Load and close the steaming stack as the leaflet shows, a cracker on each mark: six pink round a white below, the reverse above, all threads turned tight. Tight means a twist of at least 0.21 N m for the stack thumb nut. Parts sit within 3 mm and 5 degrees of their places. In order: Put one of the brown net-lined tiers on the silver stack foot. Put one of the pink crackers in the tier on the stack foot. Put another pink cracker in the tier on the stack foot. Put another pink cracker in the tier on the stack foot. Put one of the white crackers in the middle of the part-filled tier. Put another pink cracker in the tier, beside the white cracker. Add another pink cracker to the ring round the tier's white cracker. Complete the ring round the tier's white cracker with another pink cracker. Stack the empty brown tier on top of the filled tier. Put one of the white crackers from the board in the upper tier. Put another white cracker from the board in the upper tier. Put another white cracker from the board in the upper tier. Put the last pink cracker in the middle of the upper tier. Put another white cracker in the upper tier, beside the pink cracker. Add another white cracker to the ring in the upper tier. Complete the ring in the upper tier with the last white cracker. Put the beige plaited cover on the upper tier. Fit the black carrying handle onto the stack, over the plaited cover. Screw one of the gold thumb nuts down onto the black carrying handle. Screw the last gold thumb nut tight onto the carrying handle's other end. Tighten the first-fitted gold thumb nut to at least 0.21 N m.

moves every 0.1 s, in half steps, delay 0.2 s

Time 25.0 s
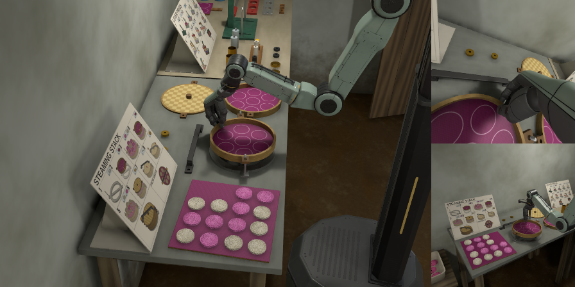C537 R503788660521596481425528560002t520551647i527573649m505572649r484568645e599749643

R500522500t501522491i500487496m500491496
Rt500507498i500495499m500497499r500500501
Rt500500499i500501500m500501500r500502501
R500498500500500500500t500500499
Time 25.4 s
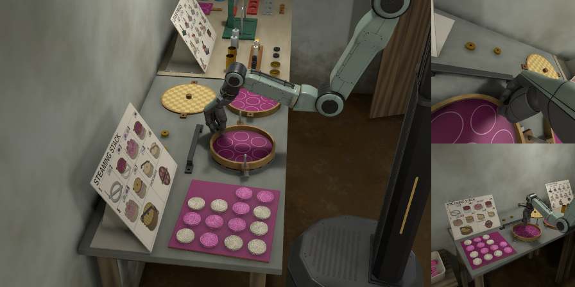C537 R503796660522596481425529560002t520551647i527573649m505572649r484567644e600749643

Rt500500499i500501500m500501500r500502500
Rt500500499i500501500m500501500r500502500
Rt500498500i500503500m500503500r500504500
Rt500490501i500508500m500507500r500509500
Rt499482501i500512500m500510500r500511500
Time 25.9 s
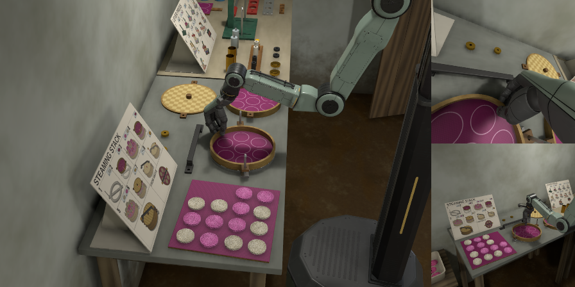C537 R503796660521596481425529560007t520548647i527575649m505574649r484570645e600749643

Ri500510501r500510500
Rt500491501i500505501r500505500
Ri500500501m500500501
R500502500i500498500
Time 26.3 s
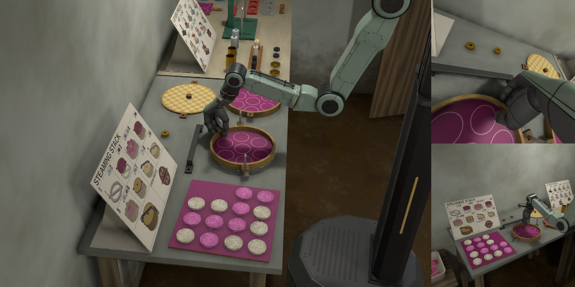C537 R503796660521596481425529560033t519533648i527586649m505583649r484581645e600749643

Rt500499500i500498500
Ri500498500m500499500
Ri500497500
Ri500497500
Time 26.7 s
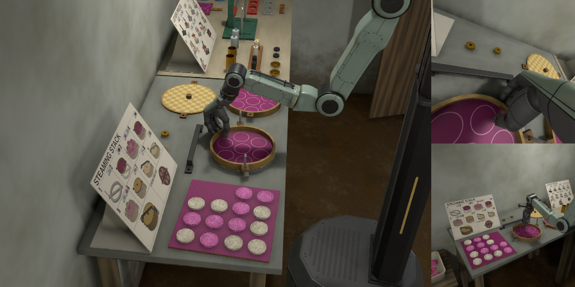C537 R503796660521596481425529560036t519529649i527585650m505583650r484583645e600749643

R500490500
R500476500
R497466500
R500466500
R500476500
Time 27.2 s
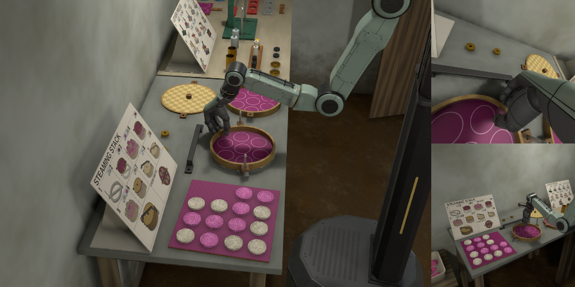C537 R503793660521596481425529560034t519529649i527583650m505583650r484583645e599749643

R500490500
hold
hold
hold
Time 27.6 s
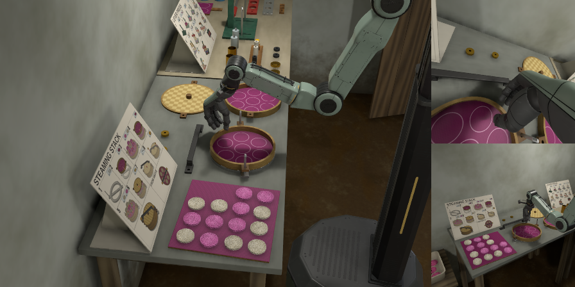C537 R503788660521596481425529560034t519529649i527583650m505583650r484583645e598748643

Rt500496501i500506502m500496497r500499500
Rt500483503i498520503m501480483r500488494
Rt500470501i495533500m502472463r502469472
Rt500466498i493533497m502478452r503467447
Rt500475496i495522495m502491461r503481450
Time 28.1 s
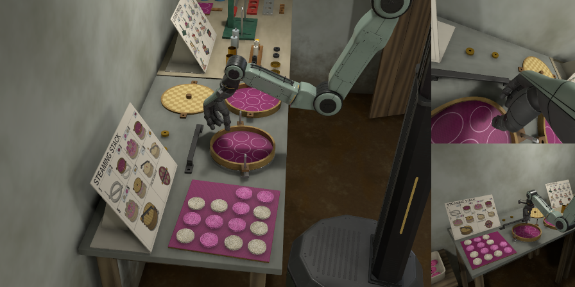C537 R503788660521596481425529560051t519512651i525604653m506562630r484566635e598748643

Rm501497482r501498468
Ri499503499m500499493r500501487
Rm500500496r500501494
Rt500499500m500501497
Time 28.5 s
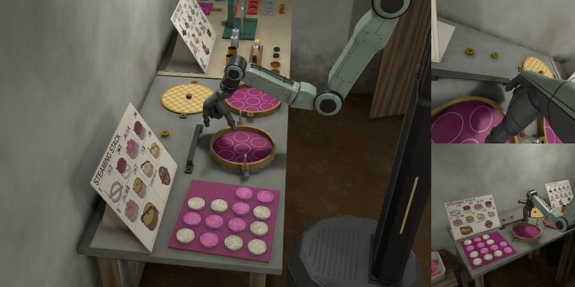C537 R503788660521596481425529560081t519488648i520625648m508551593r487548582e598748643

hold
hold
hold
hold
hold
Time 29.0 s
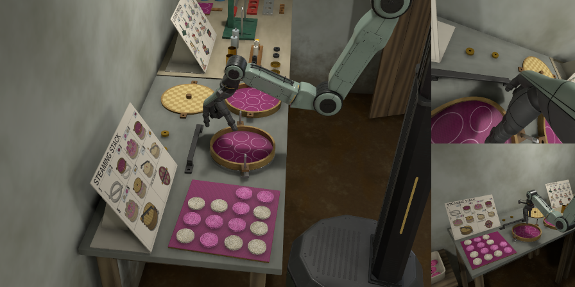C537 R503788660521596481425529560083t519487647i520625648m508552590r487549580e598748643

hold
R506486479502502501500t500501500i500495501
R512472453505504504500t500504501i500489502
R518462430506506505500t500507501i500487501
R524454414505508507500t500509501i500488501
R526456405505510507500t500510500i500490500
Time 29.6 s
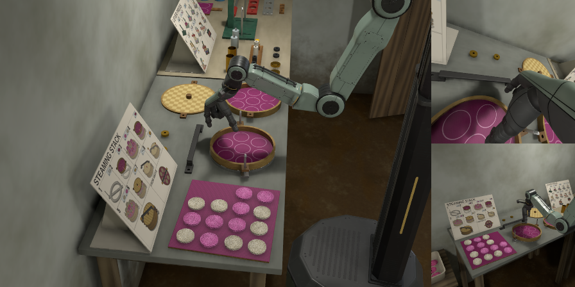C537 R505783651518597483426525563073t519491648i520614650m508552590r487549580e601749640

R526464402506510505500t500510500i500490499
R527474401506510505500t500510500i500490493
R527484398506510505500t500510499i500495496
R528496393508510506500t500510495i500498495
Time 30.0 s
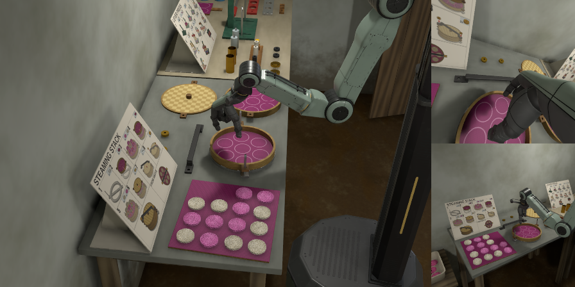C537 R510775633512598486430518569056t519503649i520602649m508552590r487549580e604750634

R528506393508510506500t501507497i500496498
R528518396506510505500t500512501i501486496m500500497r500500497
R525526399507510504500t500498501i500501499m500500501r500499500
R526536402507508504500t500500496i500504500m500500501r500500501
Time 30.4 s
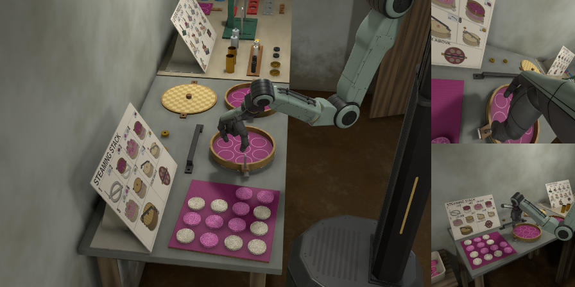C537 R516775610506600492435510575040t520514645i520595643m508552589r487549580e607751627

R526544405506508505500t500504500i500499500m500500499r500500499
R524554411505508504500t500496500i500502500m500501500r500500501
R519558423505508504500t500498496m500500501r500500501
R513556449t499497495m500500501r500500501
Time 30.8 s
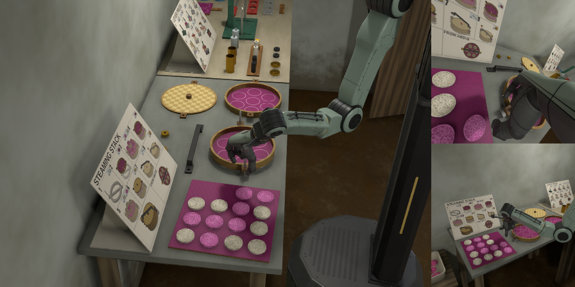C537 R522786586501600499441502581036t520518646i520592642m508553588r487548579e608749617

R506546477500502500500t499500496
R502526494
R500508500
hold
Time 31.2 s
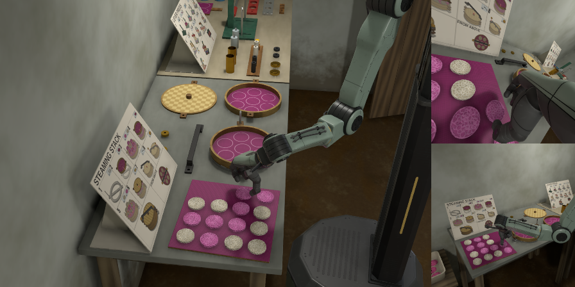C537 R524796579500600501443500582041t519515641i520596642m508553590r487548580e607748614

hold
R500512500
R500524500
R500526500
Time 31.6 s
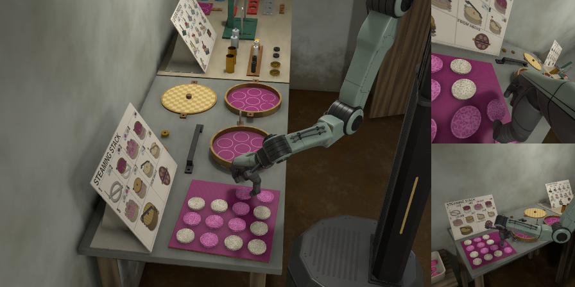C537 R523796579500600500443500582041t519515641i520596642m508553590r487548580e607749614

R500524500t501502497i500499497
R500520500t502505492i501496492
R500516500t501505492i501496492
R500514500t502505492i502496492
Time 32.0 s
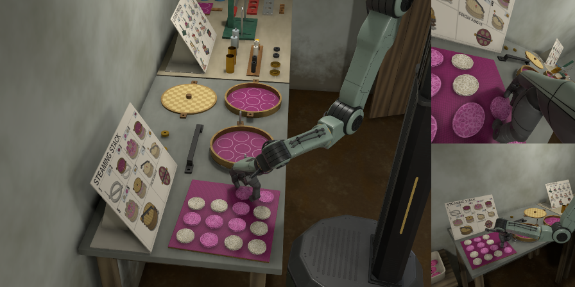C537 R523801579500600500443500582039t520516639i520595640m508553590r487548580e608749614

R500510500t501504495i501495496
R500508500t500501502i500498501
Rt499502503i500496502m500500498r500500498
R502504501t499505502i500494501m500500496r500500496
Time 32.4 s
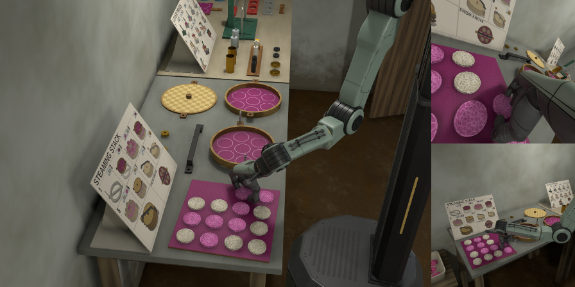C537 R523804579500600500443500582032t522521631i521591632m508553590r487548580e608749614

hold
Rt500506499i501493498m500500496r500500496
Rm500500496r500500497
R502504501i501494498m500500496r500500497
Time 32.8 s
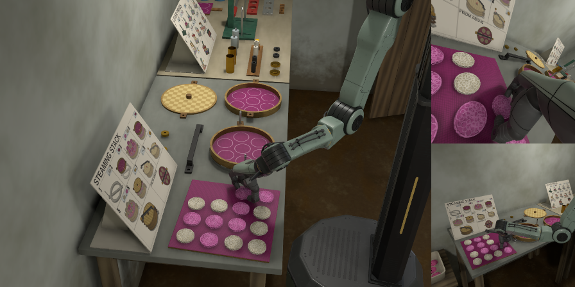C537 R523803579500600500443500582031t521522633i521591633m508553585r487548575e608749614

R502482507500496500500t500506499m500500496r500501497
R502454517500490500500
R500430531502478501500m500500496r500501497
R500420547502468501500
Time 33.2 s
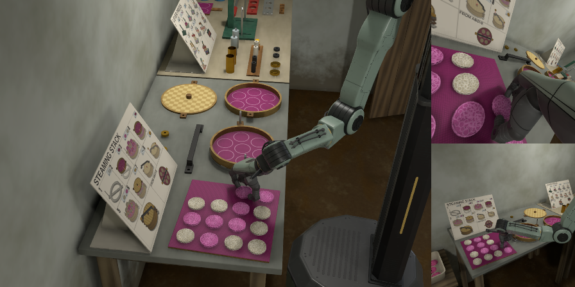C537 R524799581500600500440500580031t521522633i521590633m508553580r487549571e609750616

R500420560500462500500m500501497r500501497
R501424565500458500500
R501438568500454500500
R502452571500454500500r499501499
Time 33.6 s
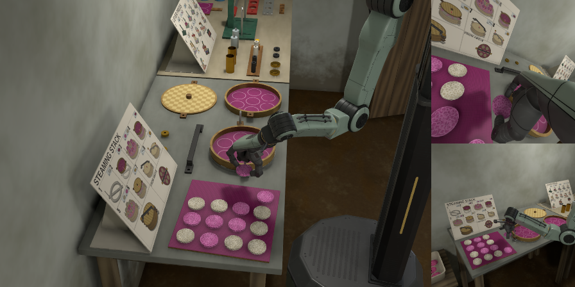C537 R524784591500600500423500564031t521522633i521590633m508553577r487550568e614752623

R500470572500454500500
R502488571502452501500
R502508571502452501500
R503526569502456501500
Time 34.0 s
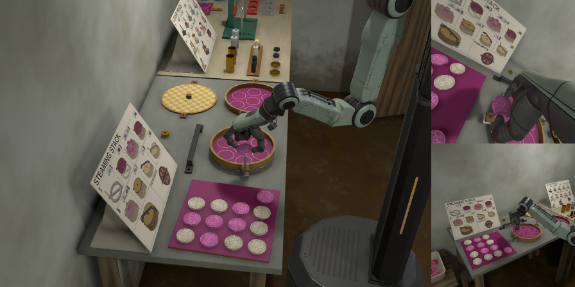C537 R524775608501600500404501528032t521522633i521590633m508554576r486551567e626754634

R502552558500464500500
R500578544499472502500
R500584526500484503500
R501576508502494501500
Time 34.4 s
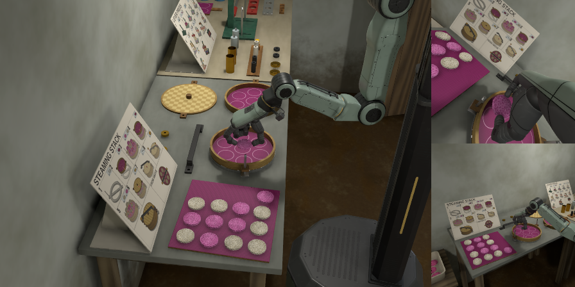C537 R524786621501600499400501500032t521522633i521590633m508554576r486551567e635755638

R503552500
R502520501
hold
R500500500
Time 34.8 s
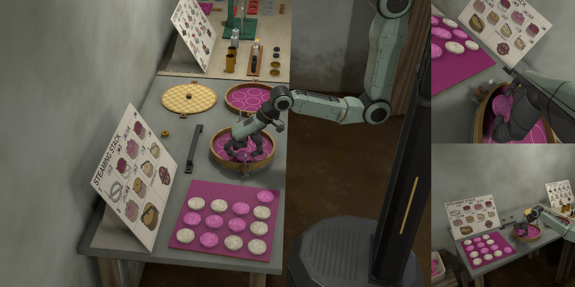C537 R525797622500600500400500497032t521522633i521590633m508554576r486551567e638754638

hold
R500508497
R500518497
R500522500
R500516500
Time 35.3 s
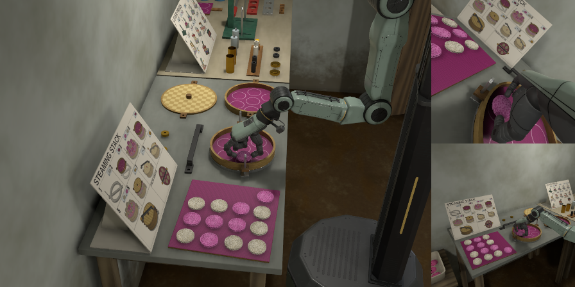C537 R524798622500600500400500497032t521522633i521590633m508554576r486551567e639754638

R500508500t500503499i500498499
R500502500t500500501i500500501
R500496500t500499501i500500501
R500490500t499499502i500500502
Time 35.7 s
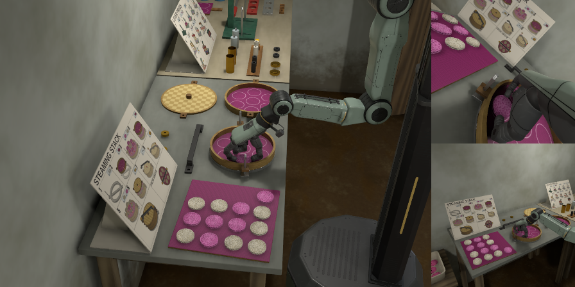C537 R524801622500600500400500497032t521521632i521591633m508554576r486551567e639754638

R500492500t497499503i499501503
Rt498498504i499502504
Rt500498503m500499505r500498504
Rm500498508r500499506
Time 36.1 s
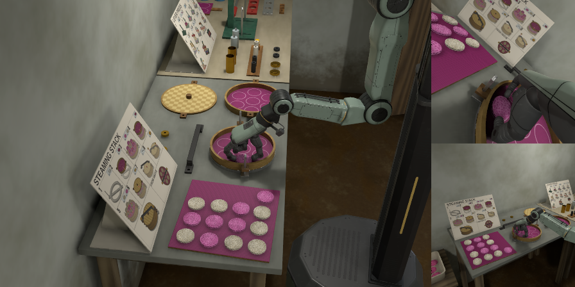C537 R524800622500600500400500497034t520520635i521592635m508554576r486551567e639754638

Rt499500500m500498509r501499506
R500482500t498497504i499503504m500500506r501499506
R501456498t500496504
R505430484500502500500t501498503m500501502r500499504
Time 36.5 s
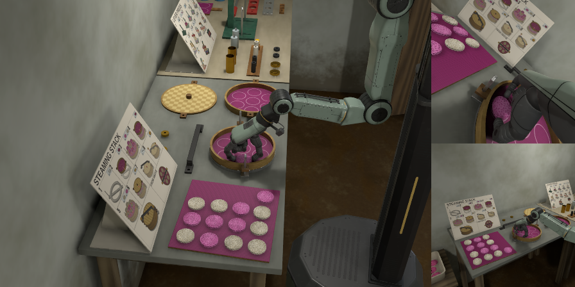C537 R524799622500600500400500497035t519518638i520594638m508552584r486550573e639754638

R512416463500506500500m500500502
R521422440500508500500i500500501m500500502r500500502
R529436420500510500500
R532460410500512497500m500500501r500500501
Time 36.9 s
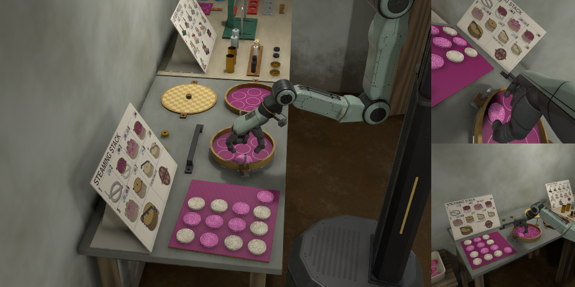C537 R526783616499600500400499500040t519515642i519597642m508552588r487548578e636755638

R532484407500512497500
R530510406498512499500
R532534407498512499500
R532554413498512499500
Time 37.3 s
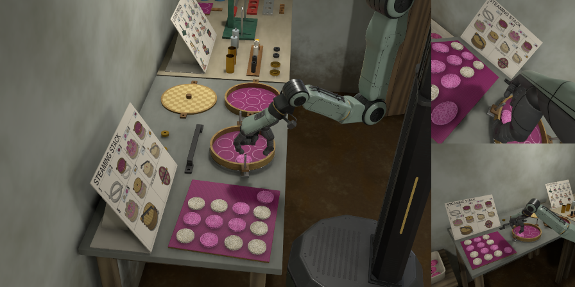C537 R533777597499600500400499509040t519515642i519597643m508552589r487548579e632755637

R528568422498510499500
R522568438498508499500
R514556460
R508536481498502499500
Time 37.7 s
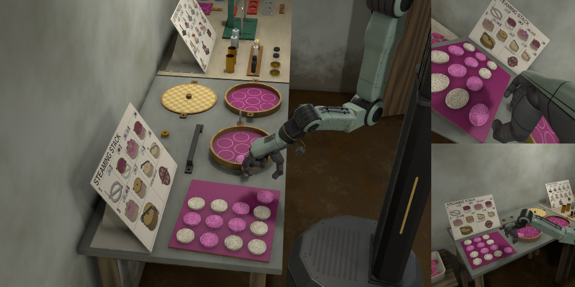C537 R539789579500600501402500518040t519515642i519597643m508552589r487548579e630754635

R504514493
hold
R500500500
hold
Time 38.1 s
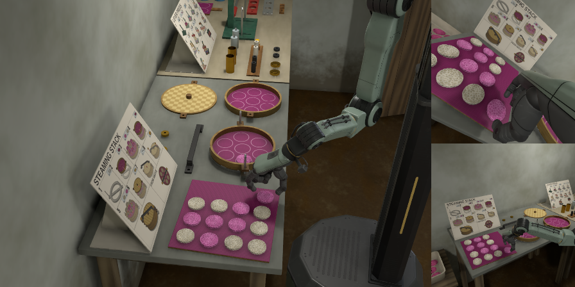C537 R541796575500600500402500520040t519515642i519597643m508552589r487548579e630754634

R499506502
R499518502
R500526500
R500526500
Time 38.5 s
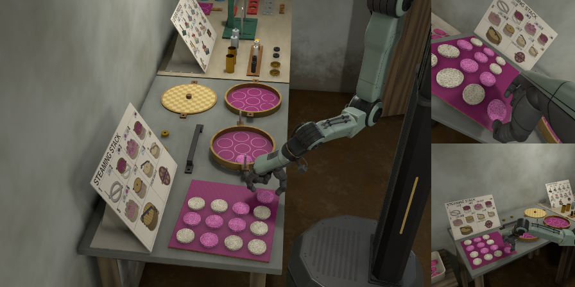C537 R541797575501600500402501519040t519515642i519597643m508552589r487548579e630754635

R500522500t501503494i501497494
R502518501t502505492i502496492
R502516501t502504492i502496492
R500514500t502504492i502496493
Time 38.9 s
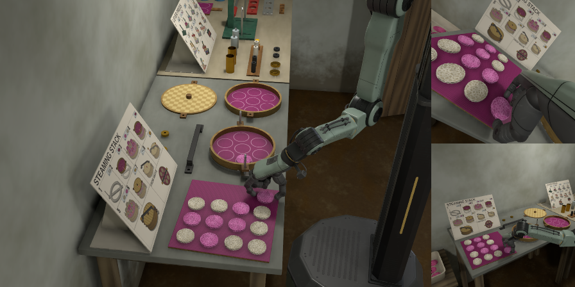C537 R541802575501600500402501519037t520518638i520594639m508552589r487548579e630754635

R500512500t501503496i500499499
Rt499501502i499498501
Rt499503504i500496503m500500497r500500497
Rt499506502i500494501m500500496r500500496
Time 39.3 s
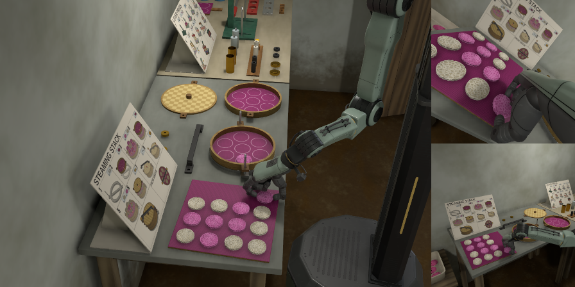C537 R541804575500600500402500519032t522521631i521592632m508552589r487548579e631754635

hold
Rt500506498i501493497m500500496r500500497
Rm500500496r500500497
R501498506500498500500
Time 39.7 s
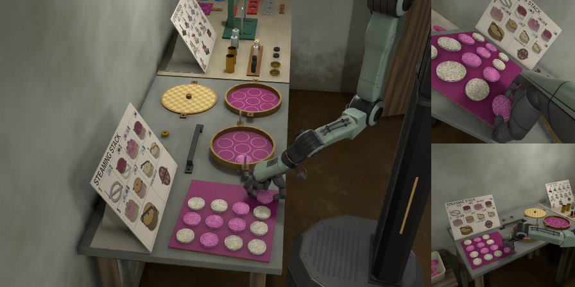C537 R541803575500600500402500520031t521522633i521591634m508552585r487548575e630754635

R500476510502492501500i501494499m500500496r500501497
R498458522500480500500
R496454540500466500500m500500496r500501497
R496454556500458500500
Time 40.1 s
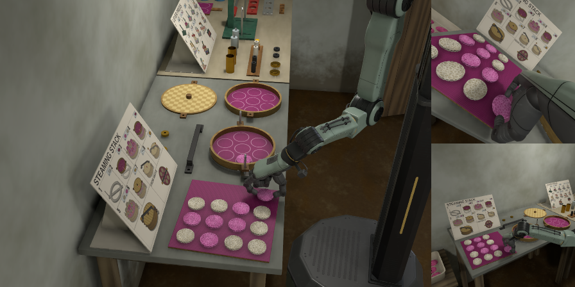C537 R541800576500600500401500515031t521521632i521591633m508552580r487549572e631755636

R496454561500456500500m500501497r500501497
R496456561499458502500
R498460563499460502500
R499464564502462501500m500501500r500501499
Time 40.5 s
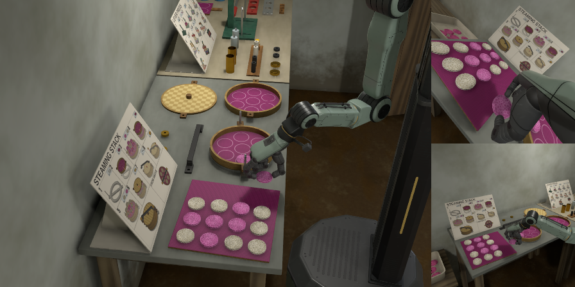C537 R540790588500600500401500483032t521521632i522591633m508553576r487550568e639754641

R501470565503462500500
R501478565501464498500
R500484567500466500500
R500492567502464501500
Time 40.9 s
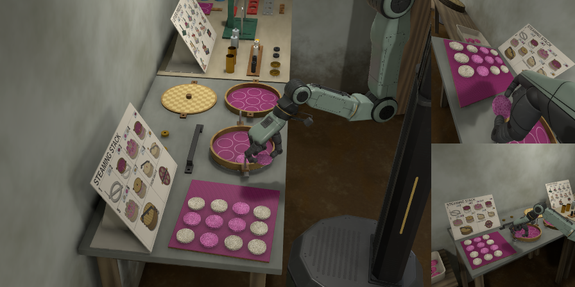C537 R540782604500600499412500453032t521521632i522591633m508554576r487551567e644754640

R500506567503460500500
R500516570503458497500
R499532571501456498500
R496548571501454498500
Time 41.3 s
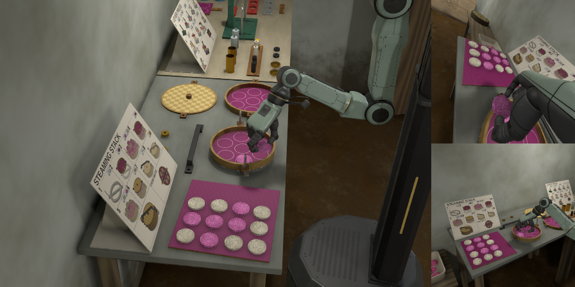C537 R540782617499600500427499432032t521521632i522591633m508554576r487551567e641754637

R496558556503462497500
R498562532503478497500
R501546511501490498500
hold
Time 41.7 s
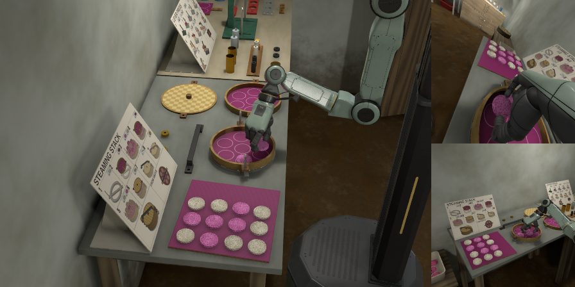C537 R540793631500600499451499413032t521521632i522591633m508554576r487551567e632755638

R502502501
hold
hold
hold
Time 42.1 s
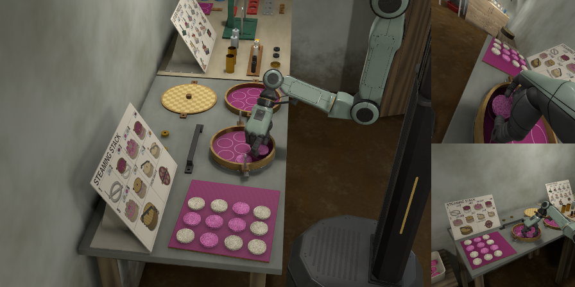C537 R540797631500600499453500412032t521521632i522591633m508554576r487551567e631755638

R498510499
R498520499
R500520500
R500514500t500505499i500496499
Rt500502500i500498500
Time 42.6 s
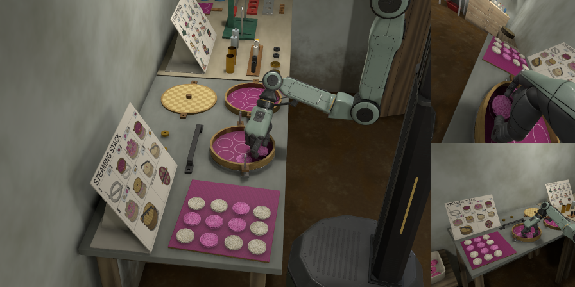C537 R540799631500600500453500412032t521521632i522591633m508554576r487551567e631755638

R500500500t500500501i500500501
R500494500t500499502i500500502
R500492500t498499502i500501502
R500494500t498500502i499501503
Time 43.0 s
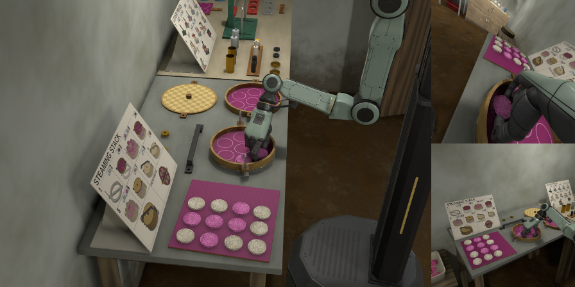C537 R540801631500600500453500412033t521521633i521592633m508554576r487551567e632755638

Rt499499503i499502504
Rm500499506r500498505
Rt501498502i500501501m500500507r500499506
R500496500t500498502i499502502m500500507r500499506
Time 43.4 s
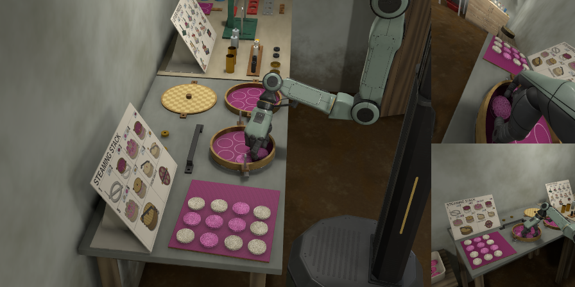C537 R540800631500600500453500412035t519520636i520594637m508554576r487551567e632755638

R500474500t499497504i499504505m500499505r500499505
R500446497t500498504i500502504m500499504r500499504
R494422485500504500500t500498502m500499504r500499504
R490410468500508500500
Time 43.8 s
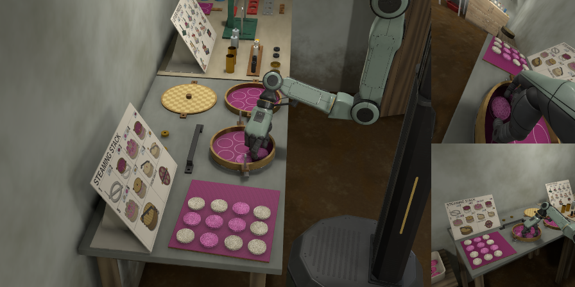C537 R540797631500600500453500412039t519517639i519596641m508553584r487549574e631755638

R484422440500516500500m500500502r500500502
R479442415500522500500
R473458400498524499500m500500501r500500501
R471472396498526499500
